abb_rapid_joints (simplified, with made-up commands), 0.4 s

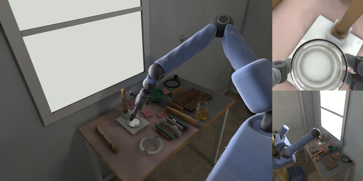R joints 128 17 -119 116 -47 3 -117, 732 95 102, 34 24 -91, 59 -81 1, 76, tips 0 -50 176, 15 48 178, -15 47 178. Torso joints 462. Base. Camera -103 580 880, 72 -44 -53, -56 -83 -7
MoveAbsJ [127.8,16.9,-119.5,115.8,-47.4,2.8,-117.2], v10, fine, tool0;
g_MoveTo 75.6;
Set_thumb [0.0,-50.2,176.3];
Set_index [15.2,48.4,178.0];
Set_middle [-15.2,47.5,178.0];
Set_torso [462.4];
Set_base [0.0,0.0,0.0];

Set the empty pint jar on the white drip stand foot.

MoveAbsJ [127.8,16.9,-119.6,115.9,-47.4,2.8,-117.2], v10, fine, tool0;
g_MoveTo 75.8;
Set_thumb [0.0,-51.3,176.3];
Set_index [15.2,49.6,178.0];
Set_middle [-15.2,48.6,178.0];
